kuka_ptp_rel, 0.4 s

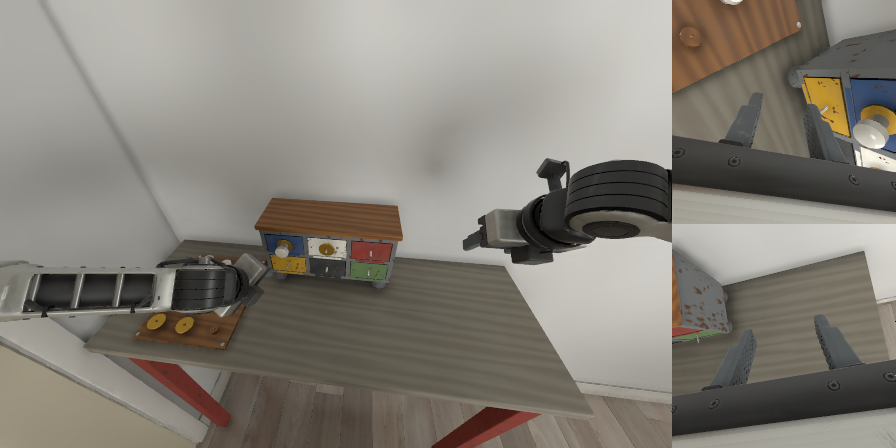R joints 120 57 -122 125 66 -62 -107, 471 -216 236, 56 2 -82, 5 -100 0, 62. L joints 65 66 -96 131 21 -67 -39, 427 242 94, 64 3 -76, 66 -52 54, 44. Torso joints 481. Base. Camera 125 14 527, 78 12 -62, 16 -99 0

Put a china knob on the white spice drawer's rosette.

L: PTP_REL {A1 5.74, A2 2.03, A3 5.87, A4 -16.93, A5 37.64, A6 -0.26, A7 -7.67}
